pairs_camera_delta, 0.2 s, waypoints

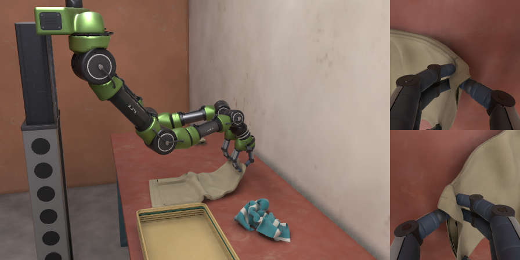R 202 166 1760, -11 95 29, -97 -5 -22, 0, tips 0 -6 142, 12 8 144, -12 10 145. L 171 128 1892, -9 98 20, 94 2 34, 0, tips 0 6 142, 12 -8 145, -12 -8 145. Base. Camera 1539, 0 -96 -28

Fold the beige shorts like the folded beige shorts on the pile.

R: position x=-6 y=-15 z=-6 rotation rx=+0.4 ry=+0.5 rz=-0.7 thumb thumb_x=+0 thumb_y=+15 thumb_z=-7 index index_x=+0 index_y=-12 index_z=-5 middle middle_x=+0 middle_y=-13 middle_z=-6 | L: position x=-6 y=-16 z=-6 rotation rx=+0.0 ry=+0.0 rz=-0.6 grip=+1 thumb thumb_x=+0 thumb_y=-14 thumb_z=-7 index index_x=+0 index_y=+13 index_z=-6 middle middle_x=+0 middle_y=+14 middle_z=-6 | base forward=+0 left=+0 turn_left=+0.0
